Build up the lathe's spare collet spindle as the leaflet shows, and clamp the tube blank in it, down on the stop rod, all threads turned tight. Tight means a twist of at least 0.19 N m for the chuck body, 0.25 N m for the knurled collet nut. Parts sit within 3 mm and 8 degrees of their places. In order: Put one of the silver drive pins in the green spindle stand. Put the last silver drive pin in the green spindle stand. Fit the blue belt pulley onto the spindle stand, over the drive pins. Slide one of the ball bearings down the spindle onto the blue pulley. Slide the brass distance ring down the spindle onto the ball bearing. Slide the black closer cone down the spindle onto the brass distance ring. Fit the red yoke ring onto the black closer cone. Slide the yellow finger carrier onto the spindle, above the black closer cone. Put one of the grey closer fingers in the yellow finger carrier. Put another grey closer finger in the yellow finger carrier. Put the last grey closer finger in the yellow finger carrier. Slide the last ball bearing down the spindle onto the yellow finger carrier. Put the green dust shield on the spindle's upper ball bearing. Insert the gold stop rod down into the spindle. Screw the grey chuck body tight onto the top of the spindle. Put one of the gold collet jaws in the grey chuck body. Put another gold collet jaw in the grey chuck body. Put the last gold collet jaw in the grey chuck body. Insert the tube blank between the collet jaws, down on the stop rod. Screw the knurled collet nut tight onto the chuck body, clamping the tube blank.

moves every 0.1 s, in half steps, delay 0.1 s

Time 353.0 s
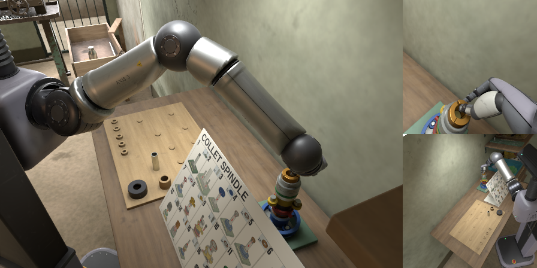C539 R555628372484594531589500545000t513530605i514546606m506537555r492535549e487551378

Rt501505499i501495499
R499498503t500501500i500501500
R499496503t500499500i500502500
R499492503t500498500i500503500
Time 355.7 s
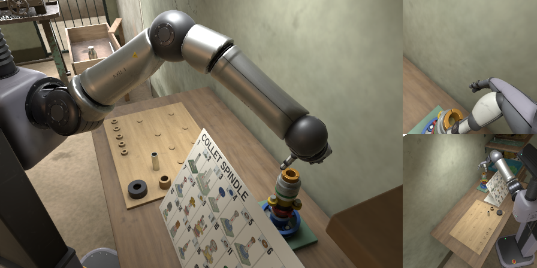C539 R555619372484594531589500545080t512490603i520589604m505588605r492534555e484548380

Rt500503501i500498500m500498500
R495486502499494498500t500515501i500490501m500489500
R489470509499486498500t500517501i500487501m500488500
R478454519497472497500i500487500m500488500e493492514
R466444531497458497500t500512500i500489500m500488500e492490526
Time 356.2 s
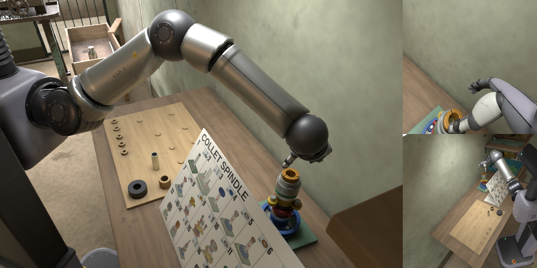C539 R555617372484594530588500548067t512501605i519580605m505581605r492534555e484547380

R448440545494442496500t500507500i500489500m500488500e486484533
R434436558494432496500t500506500i500499500m500499500e479474531
R423440567496426495500t501509499i500498500m500499500r500500499e470468531
R414446573496422495500t500502500i500497500m500496500r500500501e465464533
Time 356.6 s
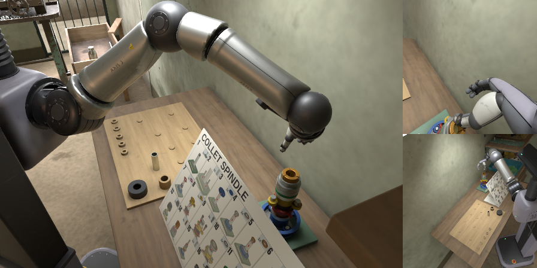C539 R548608378479595522571500570044t512512604i519568605m505569605r492534555e481544385

R410454577498422495500t500502500i500496500m500496500r500500499e460464538
R405460582498422495500t500498501i500499500m500499500r500500501e455462542
R403466583499422492500t500498500i500499500m500498500e450464544
R400472584499420492500e446466546
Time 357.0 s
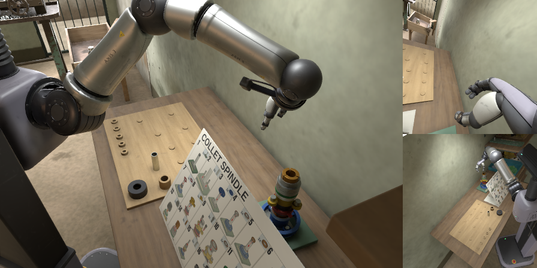C539 R534600389475596510536499593039t513515604i519566605m505567605r492534555e475538391

R398480585499420494500e442470546
R396486586499420494500e440472547
R394492587501422493500e437474546
R394498587503422492500e435478546
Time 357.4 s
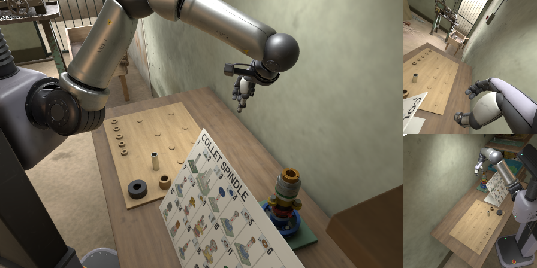C539 R518597403478597499492500600039t513513604i519566605m505565605r492534556e465532399

R398504581504426494500e438482543
R407508572502434495500e445488538
R427508557503448497500e456492528
R445508544501460497500
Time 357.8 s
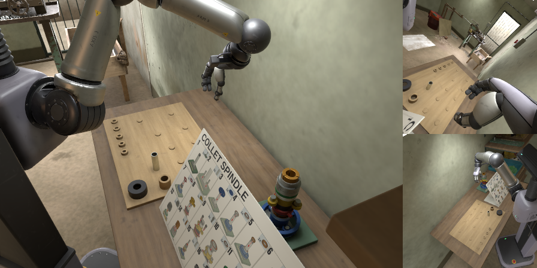C539 R502597416484598492452500588039t513513604i519566605m505565605r492534556e455529406

R466504526502476499500
hold
R492500506
R496498502500498500500
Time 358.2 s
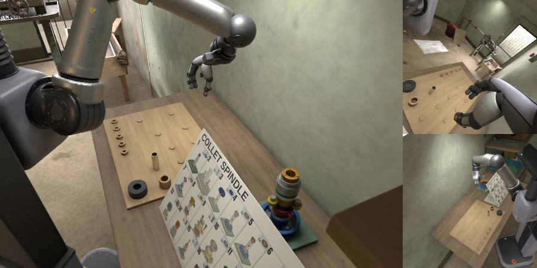C539 R495598421487599490438500578039t513513604i519566605m505565605r492534556e450528409

hold
hold
B499499499
B491493492
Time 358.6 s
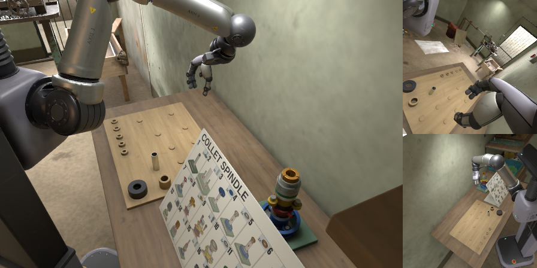C539 R495598421487599490437500578039t513513604i519566605m505565605r492534556e450528409

B479484482
B467474471
B459468464
B456466461
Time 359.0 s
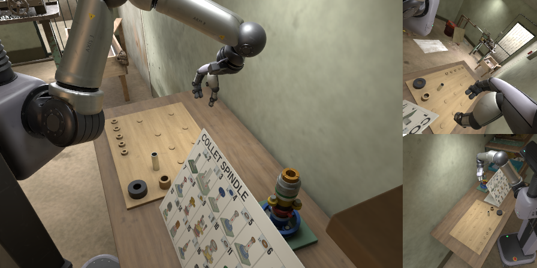C539 R501598403486599490442500581039t513513604i519566605m505565605r492534556e454528397

B458468463
B464473468
B474480477
B488490489
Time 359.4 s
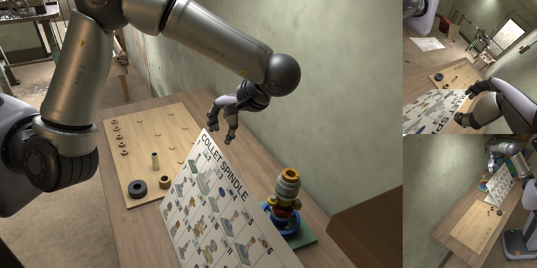C539 R508598369485599492450499587039t513513604i519565605m505565605r492534556e461528368

hold
hold
hold
hold
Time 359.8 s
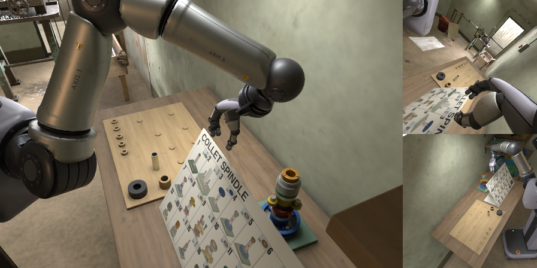C539 R508598368485599492451500587039t513513604i519565605m505565605r492534556e461528363

hold
hold
hold
hold
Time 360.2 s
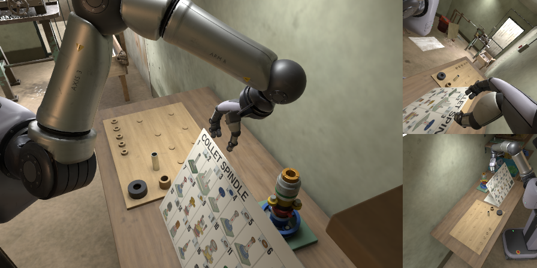C539 R508598366485599492451500587039t513513604i519565605m505565605r492534556e462528363

hold
hold
R491500509502490499500
R480502520501478497500
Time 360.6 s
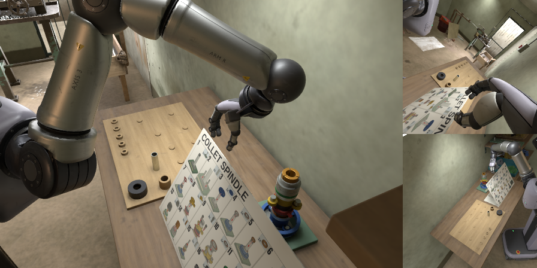C539 R508598367485599492451500587039t513513604i519565605m505565605r492534556e462528363

R466506537503462497500
R451512552502450495500e473500527
R437520570505440496500e463502536
R424528584505432496500e454504545
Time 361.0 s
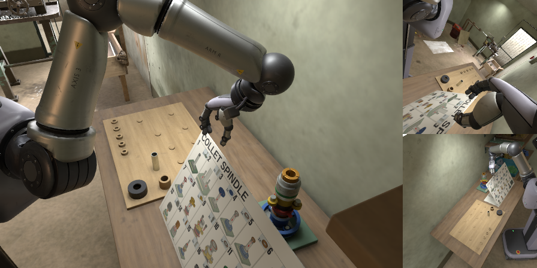C539 R503600373489599491434500575039t513513604i519565605m505565605r492534556e459528364

R414534593506428495500e451506546
R410540597506426495500e450510549
R410544597507426497500e459508536
R411550599508426499500e474508525
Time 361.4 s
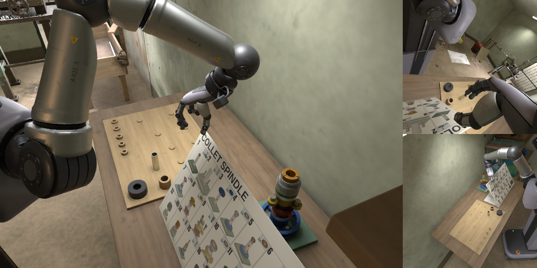C539 R490605387496599491410500543039t513513604i519565605m505565605r492534556e451529372

R412554596508428499500e496506511
R413560596508430499500e512508508
R414566593509432500500e524516514
R418572591509436500500e526528530
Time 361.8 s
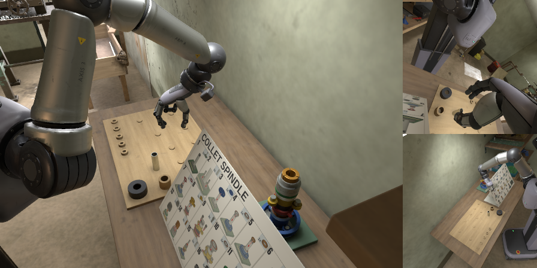C539 R477615403500600493400500504039t513513604i519565605m505565605r492534556e449530375

R422580585509438500500e528540544
R427590581507440501500e533550553
R435600571508444503500e540564556
R444608562508452503500e532574562
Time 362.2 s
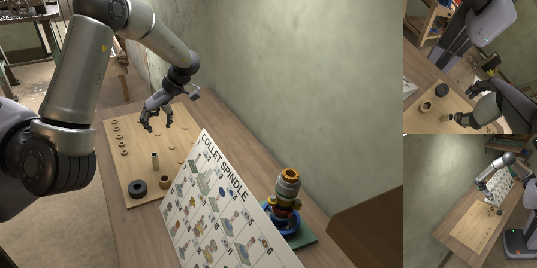C539 R464628417501600497405500469039t513513604i519565605m505565605r492534556e453536382

R459608545505464502500e530574557
R470600531504478500500e531570545
R481582517e529556531
R490560507502496499500
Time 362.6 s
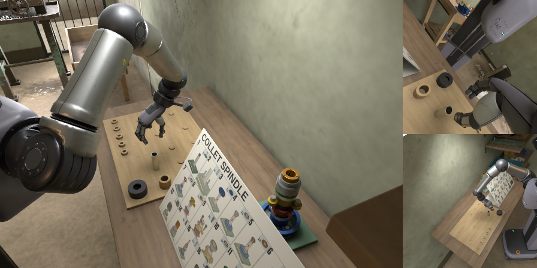C539 R458646425500600499413500450039t513513604i519565605m505565605r492534556e459547391

R496534502
R497516499
hold
hold
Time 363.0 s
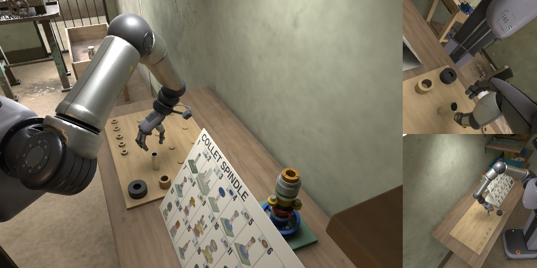C539 R457652425500600500414500449039t513513604i519565605m505565605r492534556e461553394

hold
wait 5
R498524496
R498546496501500502500
R498560496
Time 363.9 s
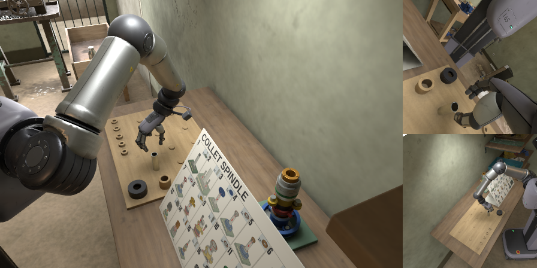C539 R457653425500600500414500450039t513513604i519565605m505565605r492534556e461553394

R497558499
R498546501
R497534499
R497520499
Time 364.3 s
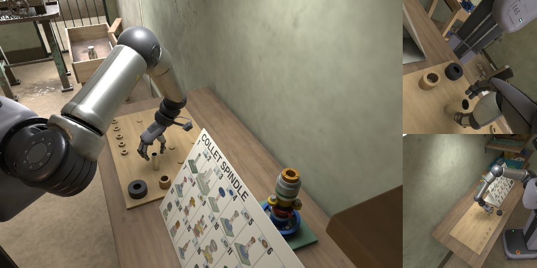C539 R457663425499600500414499450039t513513604i519565605m505565605r492534556e464560396

hold
hold
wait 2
Rt500505500i500495500m500495500
hold
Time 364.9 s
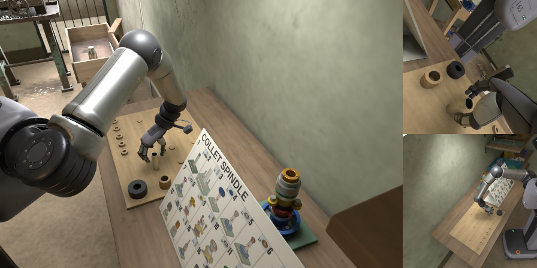C539 R457665425499600500414500450039t513513604i519565605m505565605r492534556e464562397

Ri500495500m500495500
Rt500504500i500495500m500495500
Rt500503500i500495500m500495500
Rt500503500i500495500m500495500
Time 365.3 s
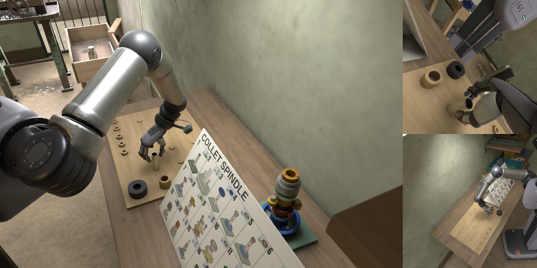C539 R457664425499600500414500450029t513518604i519560605m505559605r492534556e464562397

Rt500504500i500494500m500495500
Rt500504500i500495500m500495500
Rt500504500i500494500m500495500
Rt500502500i500494500m500499500
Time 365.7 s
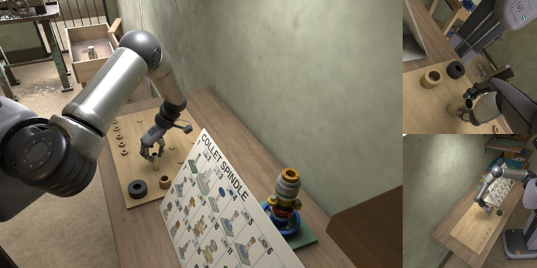C539 R457664425499600500414500450019t513522604i519553606m505554605r492534556e464562397

Rt500501500i500499500m500499500
Rt500508498i500497498m500496498r500500499
Rt501514496i499495497m500493497r500500497
Rt501513496
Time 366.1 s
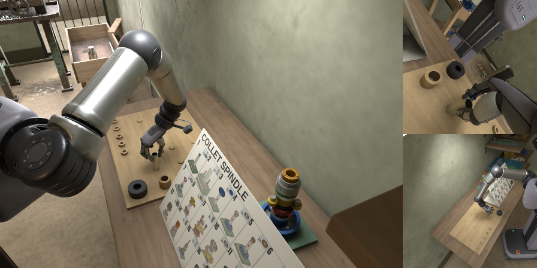C539 R457664425499600500414500450017t513522605i520551606m505552606r492534556e464562397

R498492501i499494499
R498478501t501512497r500500498
R500456500i499493498m500493497r500500498e487470490
R499434498t501512497r500500498
